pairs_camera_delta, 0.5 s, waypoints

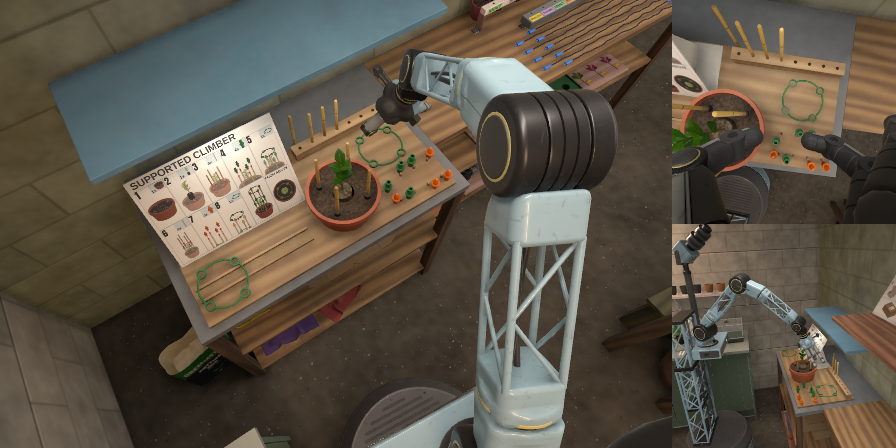R 129 -272 1166, -18 14 97, 80 -56 23, 47, tips 0 -39 163, 30 125 157, 0 31 160, -30 125 157. Base. Camera 2051, -3 -43 -90

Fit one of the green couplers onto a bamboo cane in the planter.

position x=+62 y=+1 z=+85 rotation rx=-8.5 ry=-1.7 rz=-23.4 grip=-5 thumb thumb_x=+0 thumb_y=+6 thumb_z=-6 index index_x=+0 index_y=+0 index_z=+0 middle middle_x=+0 middle_y=-1 middle_z=+0 ring ring_x=+0 ring_y=+1 ring_z=+0 | base forward=+0 left=+0 turn_left=+0.0
